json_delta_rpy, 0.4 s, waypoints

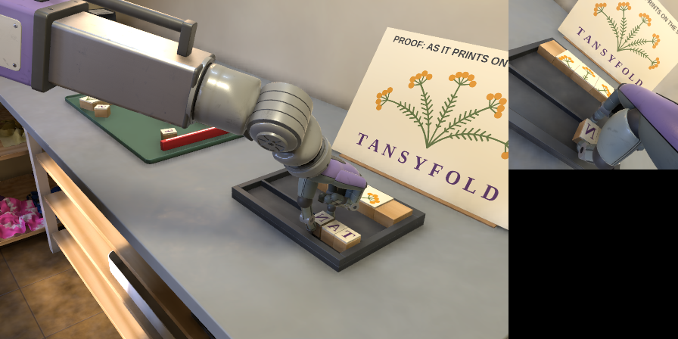R 573 -441 36, 3 2 -100, 100 0 3, 11, tips 16 22 122, 16 64 123, 7 32 70, -8 29 64, -17 31 56. Base. Camera 99 -868 443, 55 70 -46, 79 -61 2

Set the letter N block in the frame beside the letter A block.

{"arm": {"position": {"x": 3.9, "y": -2.5, "z": -0.4}, "grip": 0.13, "thumb": {"thumb_x": 0.1, "thumb_y": -1.1, "thumb_z": 0.0}, "index": {"index_x": -0.1, "index_y": 1.0, "index_z": 0.0}, "middle": {"middle_x": -0.1, "middle_y": -0.3, "middle_z": 0.1}, "ring": {"ring_x": 0.0, "ring_y": 0.0, "ring_z": 1.0}, "little": {"little_x": 0.4, "little_y": 0.0, "little_z": 0.6}}, "base": {"forward": -0.1, "left": -0.1, "turn_left": -0.1}}
